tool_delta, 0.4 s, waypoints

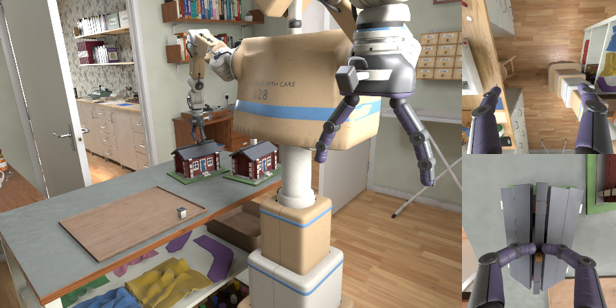R -184 421 1543, -3 100 5, 59 6 -81, 8, tips 0 -13 130, 0 12 132. L 185 157 424, 0 100 0, -71 0 71, 126, tips 0 75 146, 0 -74 147. Base. Camera 575, -2 30 95, 100 5 0

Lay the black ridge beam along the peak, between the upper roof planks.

R500500502493500500492t500510493i500486491 L500500500500500500500
